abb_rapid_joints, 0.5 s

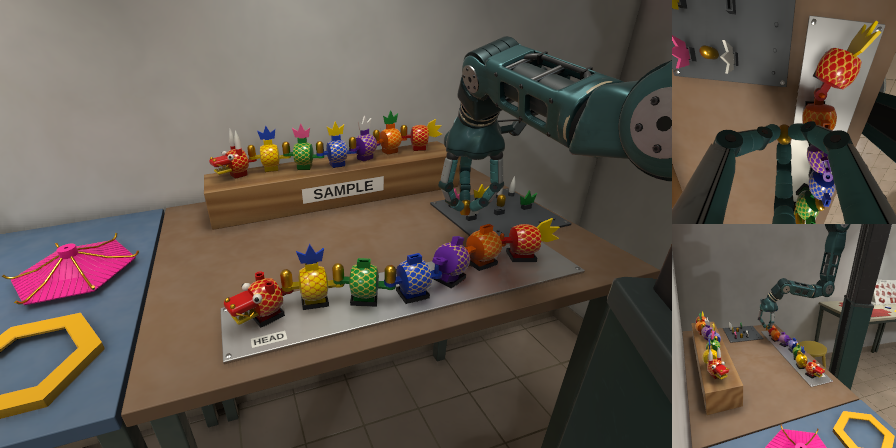R joints -28 -4 104 -18 -63 -152, 396 132 883, 1 0 -100, -100 -6 -1, 12, tips 0 -14 152, 13 7 152, -13 7 152. Torso joints 812. Base. Camera -263 226 1187, 86 19 -47, 19 -98 -5
MoveAbsJ [-27.9,-4.1,103.9,-17.9,-62.9,-152.5], vmax, fine, tool0;
g_MoveTo 12.1;
Set_thumb [0.0,-13.7,151.7];
Set_index [12.6,7.3,151.7];
Set_middle [-12.7,7.3,151.7];
Set_torso [811.6];
Set_base [0.0,0.0,0.0];

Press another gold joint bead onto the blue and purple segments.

MoveAbsJ [-46.6,-15.5,116.2,-12.3,-62.1,-160.1], vmax, fine, tool0;
g_MoveTo 0.4;
Set_thumb [0.0,1.2,143.4];
Set_index [-6.6,-3.3,139.5];
Set_middle [6.6,-3.3,139.3];
